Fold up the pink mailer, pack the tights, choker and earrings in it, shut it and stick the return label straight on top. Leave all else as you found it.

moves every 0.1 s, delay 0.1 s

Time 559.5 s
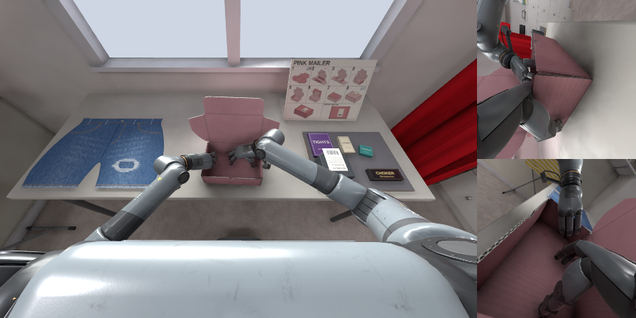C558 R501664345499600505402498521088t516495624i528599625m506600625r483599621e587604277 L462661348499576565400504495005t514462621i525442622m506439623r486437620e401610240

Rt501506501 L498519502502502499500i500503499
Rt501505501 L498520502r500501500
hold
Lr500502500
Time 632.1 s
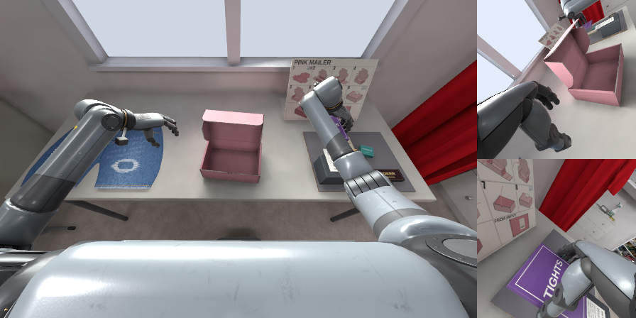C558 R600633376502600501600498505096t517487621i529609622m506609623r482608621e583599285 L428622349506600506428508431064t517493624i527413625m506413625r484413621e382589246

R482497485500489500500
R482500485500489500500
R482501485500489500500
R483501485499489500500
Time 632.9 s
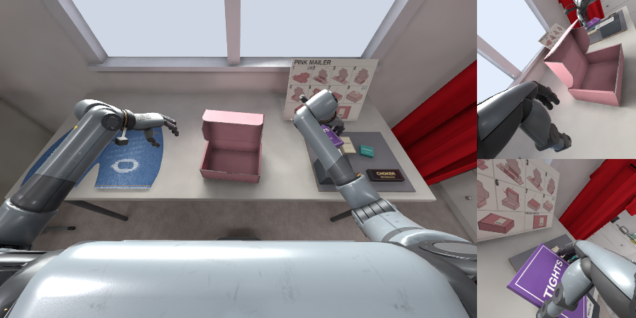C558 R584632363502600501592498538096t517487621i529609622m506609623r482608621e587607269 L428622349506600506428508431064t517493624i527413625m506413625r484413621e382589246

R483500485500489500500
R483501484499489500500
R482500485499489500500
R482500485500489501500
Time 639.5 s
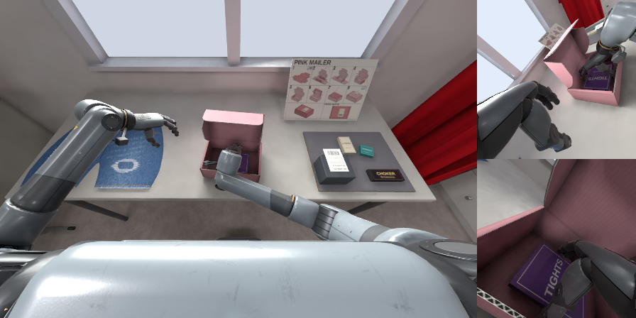C558 R488663345500600502511498599096t517479617i530616618m506620617r481615616e562616269 L428622349506600506428508431064t517493624i527413625m506413625r484413621e382589246

R500495500
R500486500
R500470500
R500453500i500502499r500499500
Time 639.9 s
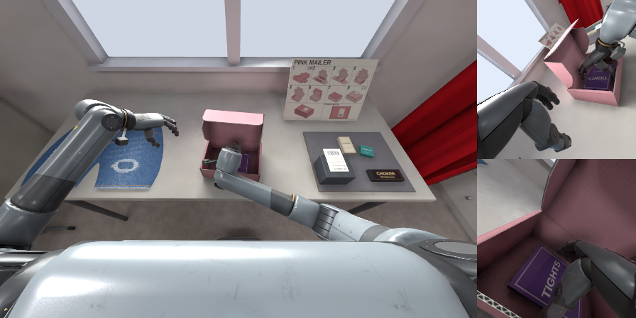C558 R488658345500600502511498599096t517479617i530614618m506620616r481615616e562616269 L428622349506600506428508431064t517493624i527413625m506413625r484413621e382589246

R501453499t500503502i500498502m500495504r500498501
R502466495r500497502e501497506
R502480493t500505503i500496503m500494504r500496503
R503490493t500502501i499495503m500494503r500496502
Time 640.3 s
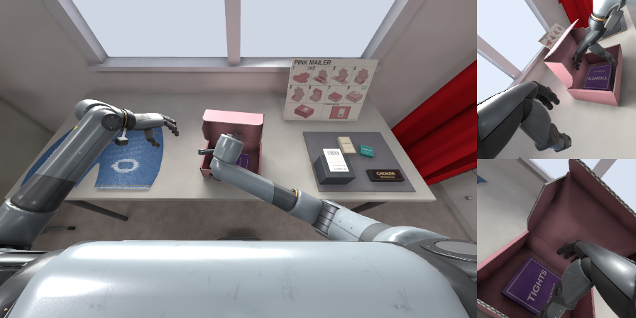C558 R489641344500600502511498599096t517481619i530613620m506616620r481613618e562615271 L428622349506600506428508431064t517493624i527413625m506413625r484413621e382589246

R504495492t500505503i499494503m500494503r501495503
R503497492m500495503
R503498492t499504502i499495502m500495502r500495501
R503498492t499505502m500495502
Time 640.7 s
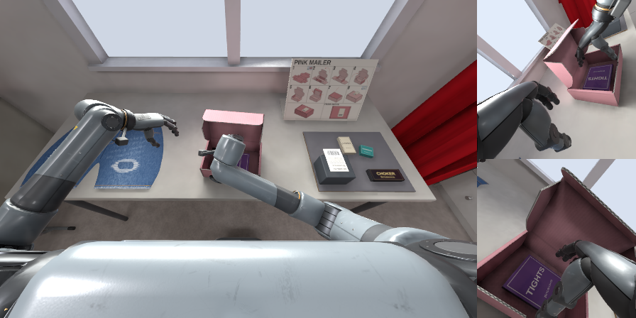C558 R490639340500600502511498599096t517486621i529606623m506609624r482607621e563615270 L428622349506600506428508431064t517493624i527413625m506413625r484413621e382589246

R503498492t500505502m500495501r500495500
R503498492t500504501i500498501m500495500
R503498492t500503501i499495501m500496500r500495500
R503498493t500505501i499494501m500495500
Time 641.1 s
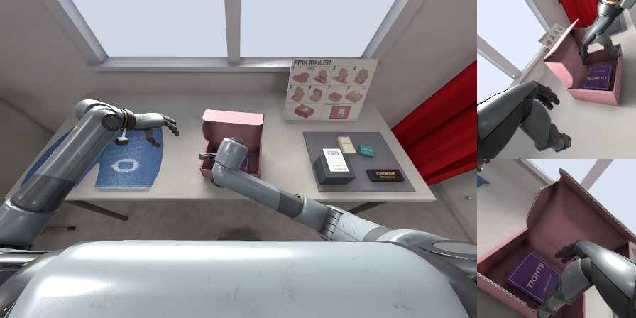C558 R492638337500600502511498599096t517491623i529603624m506603625r482602621e565616268 L428622349506600506428508431064t517493624i527413625m506413625r484413621e382589246

R504499493i500495500m500495500r500495500
R505498492t500503500i500497500m500495500r500496500
R505498491t500504500i500497500m500495500r500495500
R506498491i500496500m500495500r500496500
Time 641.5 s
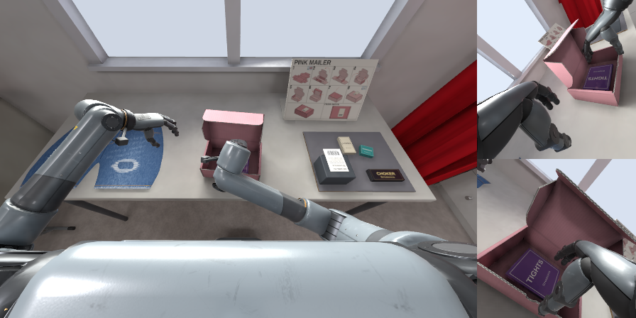C558 R494637333500600502511498599084t517496624i528596625m506597625r483596621e567617265 L428622349506600506428508431064t517493624i527413625m506413625r484413621e382589246

R508498491t500504500m500495500r500495500
R511497491t500503500i500497500m500496500
R522496490t500503500i500497500m500496500r500497500e520498489
R538495488t499503500i500497500m500498500e533496482
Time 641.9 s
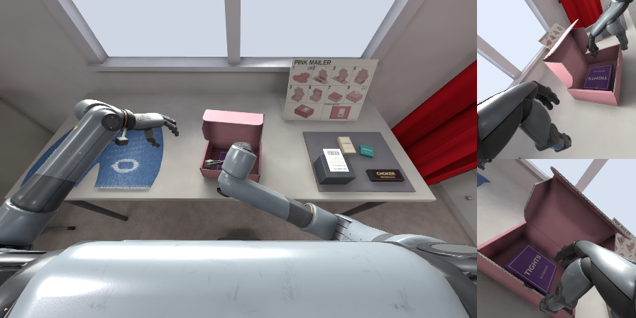C558 R498636329500600502511498599075t517501624i528592625m506591625r483591621e570617262 L428622349506600506428508431064t517493624i527413625m506413625r484413621e382589246

R550495487t499501500i500501500m500499500e541493473
R556494486t500503500i500499500m500499500e545488467
R558494487t500500499e546482464
R559495489t500501500i500499500e545476462
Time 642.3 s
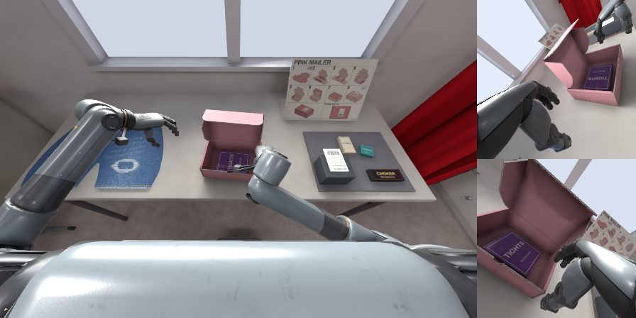C558 R520634324499600502511498599070t517503624i528590625m506589625r484590621e587614251 L428622349506600506428508431064t517493624i527413625m506413625r484413621e382589246

R559497493500500499500t500508500i500496500m500497500
R559498496500499499500t500501500i500500499m500501500
R559499499t500499500i500501500
R559500502500499499500t500496500i500502500
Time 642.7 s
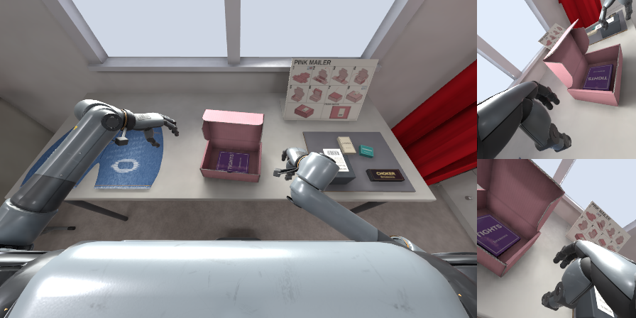C558 R547633321499600502510498599065t517507624i527588625m506588625r484590621e606601233 L428622349506600506428508431064t517493624i527413625m506413625r484413621e382589246

R560501503500499499500
R560501504500499500500t500498500m500501500r500501500e517463472
R560501504500499500500
R560501504501499499500
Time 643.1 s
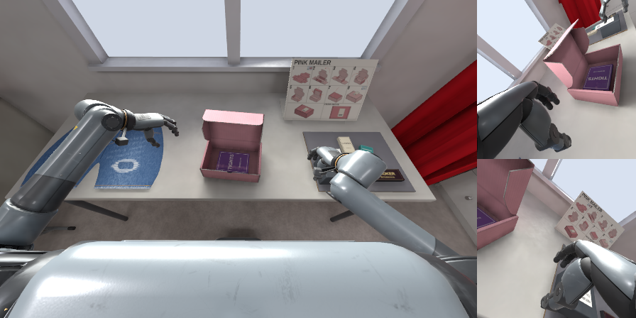C558 R573633323499600501508499600070t517504624i527590625m506590625r484590621e615585219 L428622349506600506428508431064t517493624i527413625m506413625r484413621e382589246

R560501504501499499500
R559500504500499499500i500501500m500501500
R560500504500499499500
R560501504500499500500
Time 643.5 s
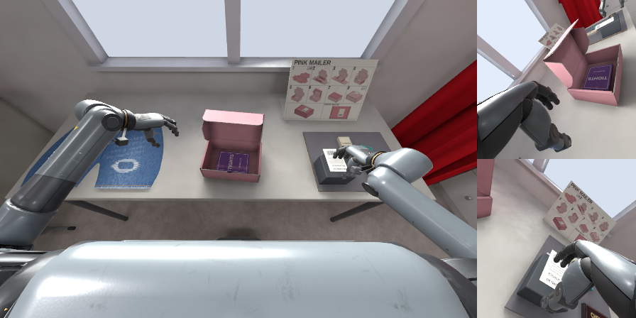C558 R600634324500600502506498600071t517503624i528590625m506591625r483591621e619573212 L428622349506600506428508431064t517493624i527413625m506413625r484413621e382589246

R560501504500499500500
R559501504500499499500t500499500i500501500r500501500e509475509
R560501504500499499500e509476514
R560501504e507482515
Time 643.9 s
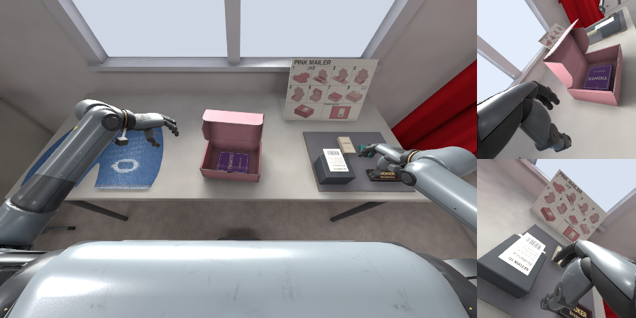C558 R626635326500600501504499600072t517503624i528591625m506591625r483591621e622563214 L428622349506600506428508431064t517493624i527413625m506413625r484413621e382589246

R559502504500499500500e506490519
R559503503t500499500m500501500r500501500e504500519
R550511503
R538522502500500499500
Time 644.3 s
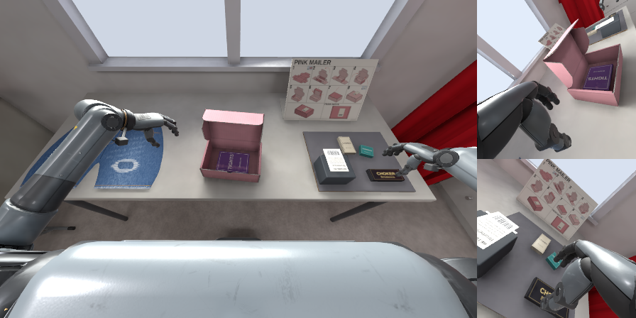C558 R652636327499600502503498600073t516502624i528591625m506592625r483592621e625558222 L428621349506600506428508431064t517493624i527413625m506413625r484413621e382589246

R524530500
R510534499
R502532499
R500528500
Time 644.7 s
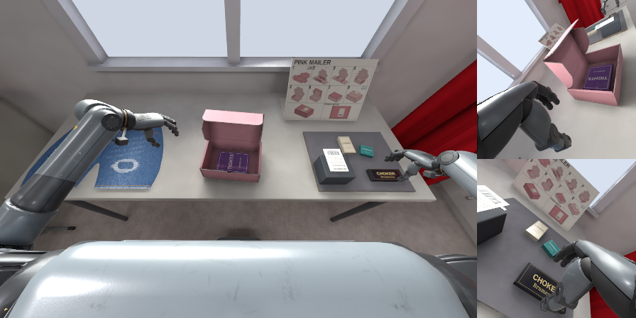C558 R660650328500600501503499600074t516501624i528591625m506592625r483592621e624568229 L428622349506600506428508431064t517493624i527413625m506413625r484413621e382589246

R500518500
R500507500
hold
hold
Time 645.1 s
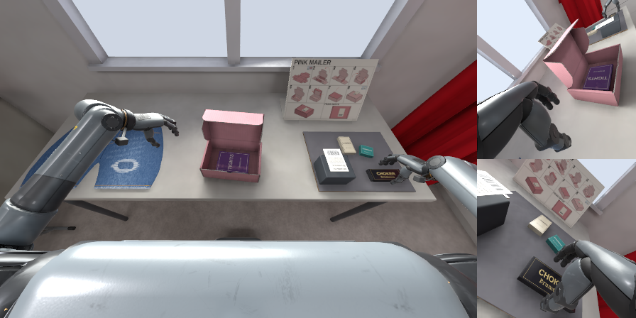C558 R660656328500600501503499600074t516501624i528591625m506592625r483592621e622574231 L428622349506600506428508431064t517493624i527413625m506413625r484413621e382589246

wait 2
R501501500
R502502500500499500500
R503502501
R503502501
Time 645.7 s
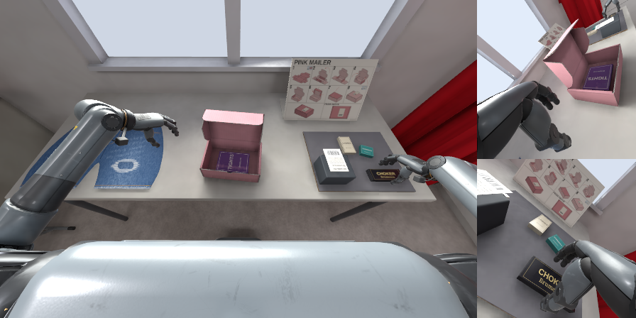C558 R661656328500600501502499600074t516501624i528591625m506592625r483592621e622574231 L428622349506600506428508431064t517493624i527413625m506413625r484413621e382589246

R503503500500499500500
R503503501
R502503501
R501505500
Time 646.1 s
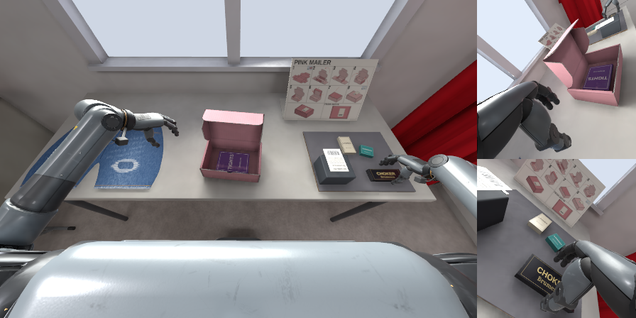C558 R662657328500600502501498600074t516501624i528591625m506592625r483592621e622576233 L428622349506600506428508431064t517493624i527413625m506413625r484413621e382589246

R500505500
R500505500
R500505500
R500505500
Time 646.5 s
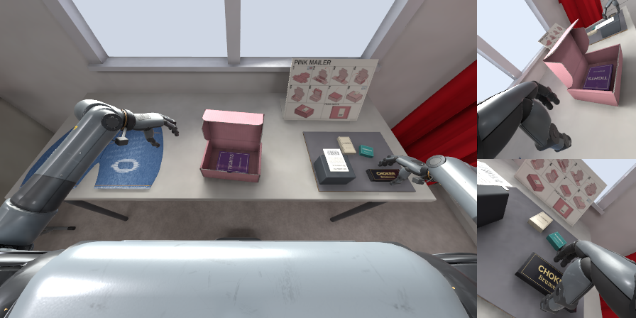C558 R662660328500600501501499600074t516501624i528591625m506592625r483592621e621577234 L428622349506600506428508431064t517493624i527413625m506413625r484413621e382589246

R500505500
R500505500
R500505500
R501505499
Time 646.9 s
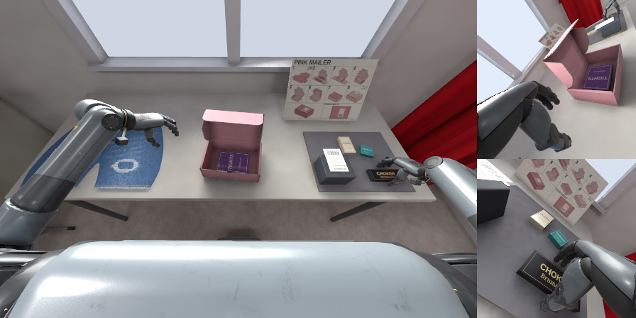C558 R662662328500600502501498600074t516501624i528591625m506592625r483592621e621579234 L428622349506600506428508431064t517493624i527413625m506413625r484413621e382589246

R501505499
R500505500
R500500499
R500500499
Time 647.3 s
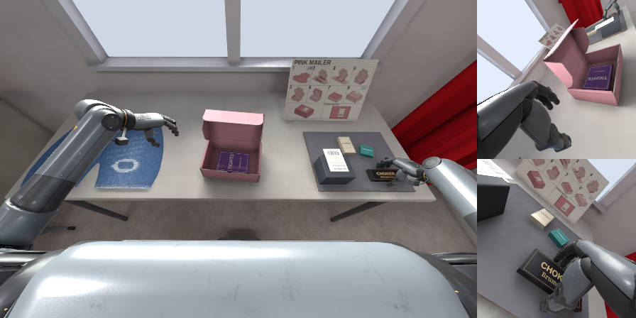C558 R663663329500600501501499600075t516500624i528591625m506592625r483592621e621580236 L428622349506600506428508431064t517493624i527413625m506413625r484413621e382589246

hold
hold
hold
Rt501501500
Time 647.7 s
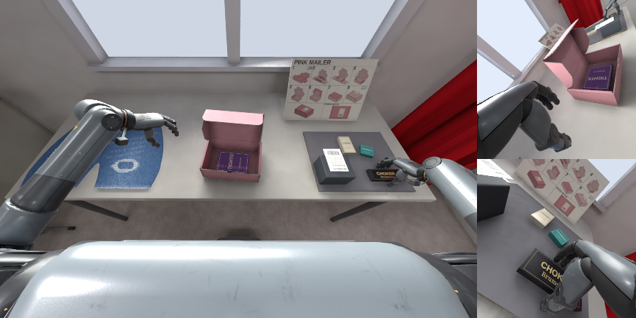C558 R662663328500600501501499600074t516501624i528591625m506592625r483592621e620580235 L428622349506600506428508431064t517493624i527413625m506413625r484413621e382589246

R500499500t501504500i500496500m500495500r500495500
R499498500
R500497500t500508500i499492500m500491500r501491500
R500498500t500511500i499489500m500488500r501488500
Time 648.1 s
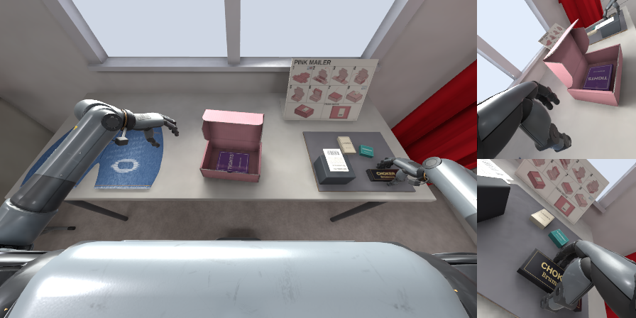C558 R662663328500600501501499600067t517504624i527588625m506588625r484588621e620579235 L428622349506600506428508431064t517493624i527413625m506413625r484413621e382589246

Rt500511500i499489500m500488500r501488500
Rt500510500i499490500m500495500r500495500
Rt500501500i500499500m500500499r500499500
Rt500507499i500498499m500499499
Rt500513499i500495499m500497499r500499500
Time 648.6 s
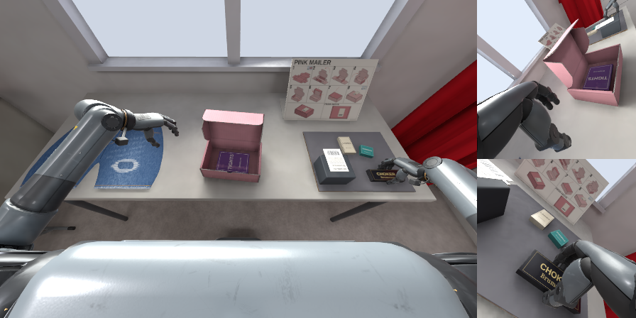C558 R662662328500600501501499600052t517511624i526579625m506579624r485578621e621579234 L428622349506600506428508431064t517493624i527413625m506413625r484413621e382589246

Rt501515498i500493499
Rt501516498i499491499m500494499r500498500
hold
hold
hold
R500499500
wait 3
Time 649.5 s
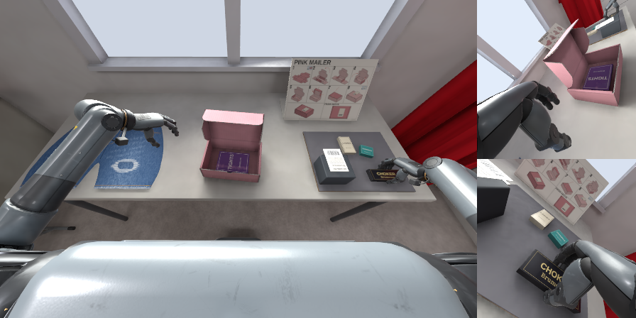C558 R662662328500600502501498600050t517512624i526578625m506578624r485579621e621579234 L428622349506600506428508431064t517493624i527413625m506413625r484413621e382589246

R500490500
R499478500
R499465500
R498456500
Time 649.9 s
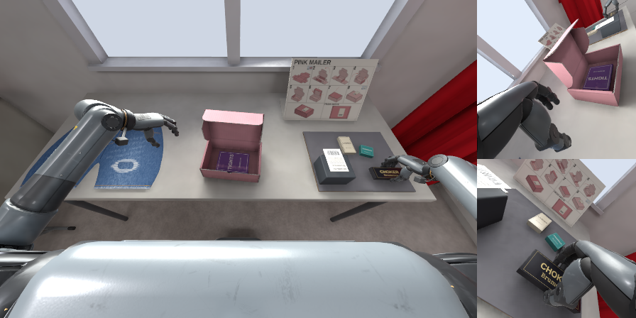C558 R662656328500600501501499600050t517512624i526578625m506578624r485579621e622576233 L428622349506600506428508431064t517493624i527413625m506413625r484413621e382589246

R493449500
R484450499e506464483
R466465499e503466481
R450483498
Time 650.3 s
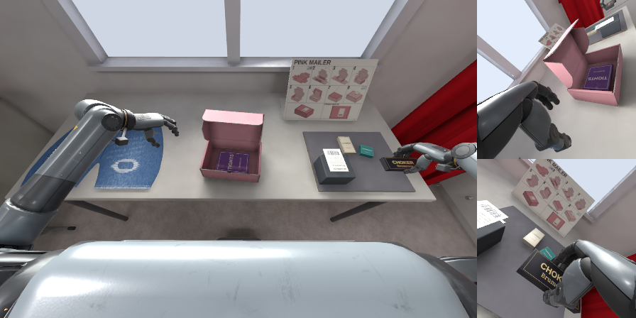C558 R658635328501600502501498600050t517512624i526578625m506578624r485579621e625563226 L428622349506600506428508431064t517493624i527413625m506413625r484413621e382589246

R442495497500501501500
R440499496
R441501496500501501500
R441501496500501501500
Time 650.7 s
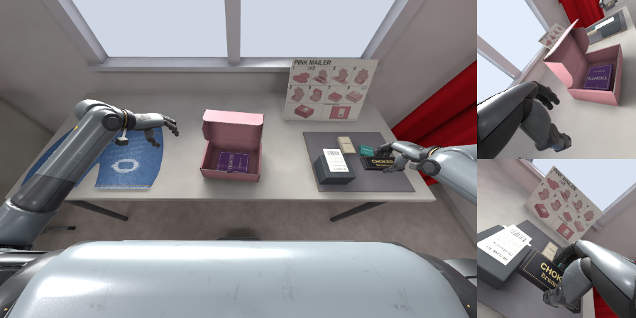C558 R633632326501600502502498600050t517512624i526578625m506578624r485579621e624556218 L428622349506600506428508431064t517493624i527413625m506413625r484413621e382589246

R442501496500502501500
R442500497
R442500497500501500500
R443500496500501500500
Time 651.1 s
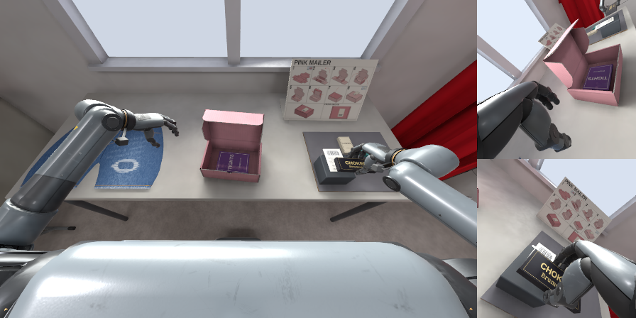C558 R607633325500600502505498600050t517512624i526578625m506578624r485579621e621564213 L428622349506600506428508431064t517493624i527413625m506413625r484413621e382589246

R443501496500501500500
R443501497500501501500e497522513
R443500497500501501500e497522517
R442500496500501500500
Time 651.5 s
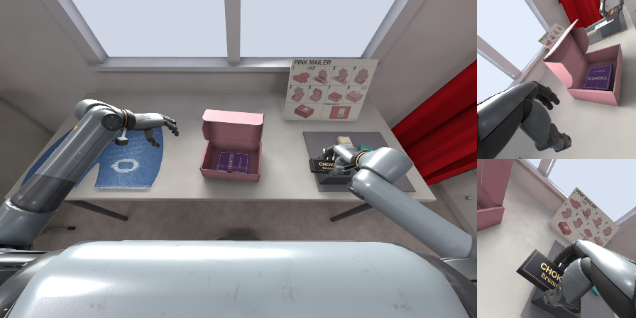C558 R581632324500600502507498600050t517512624i526578625m506578624r485579621e619574216 L428621349506600506428508431064t517493624i527413625m506413625r484413621e382589246

R443500497500502500500
R443501497
R442501497500501501500
R443501498499501501500
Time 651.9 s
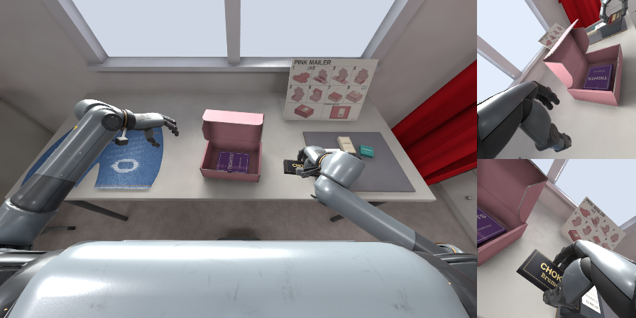C558 R556632322501600502509498600050t517512624i526578625m506578624r485579621e615588227 L428622349506600506428508431064t517493624i527413625m506413625r484413621e382589246

R442502501499501501500
R442503504
R442505507
R443505510e458524539
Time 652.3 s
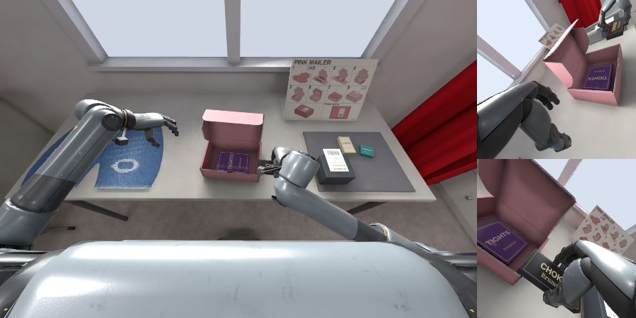C558 R530633323500600502511498599050t517512624i526578625m506578624r485579621e601605243 L428622349506600506428508431064t517493624i527413625m506413625r484413621e382589246

R444505511e456518538
R444505512e455514534
R448506516500500501500e456509531
R455506522e460503529
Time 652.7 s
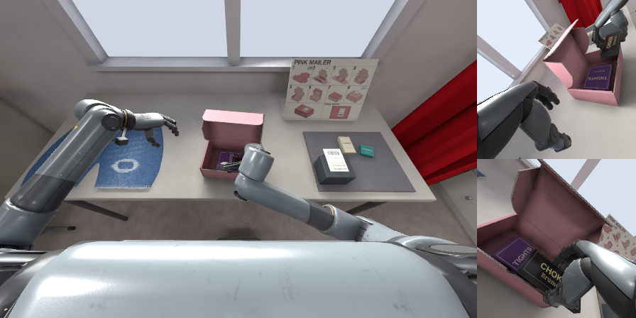C558 R505635328500600502510498599050t517512624i526578625m506578624r485579621e582614260 L428621349506600506428508431064t517493624i527413625m506413625r484413621e382589246

R467506530e469498526
R480508536e477495523
R489515532e486495516
R494522523
